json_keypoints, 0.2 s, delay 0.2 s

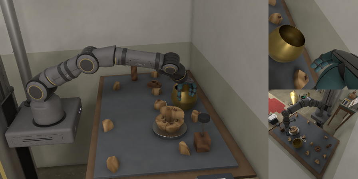R 672 -35 145, -3 4 -100, 85 52 0, 55, tips 12 5 104, 18 73 105, 3 73 105. Base. Camera 427 -1000 694, 2 89 -46, 100 -5 -5
{"arm": {"points": [674.9, -39.6, 264.5, 639.8, -54.9, 144.8, 703.9, -15.7, 144.6], "thumb": [12.2, 5.1, 104.4], "index": [17.6, 72.7, 105.4], "middle": [3.3, 73.0, 105.4]}, "base": [0.0, 0.0, 0.000]}

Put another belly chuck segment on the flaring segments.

{"arm": {"points": [700.7, -46.1, 263.8, 659.4, -39.4, 145.2, 732.6, -23.3, 144.4], "thumb": [12.2, 5.2, 104.4], "index": [17.6, 72.2, 105.4], "middle": [3.3, 73.2, 105.4]}, "base": [0.0, 0.1, 0.000]}
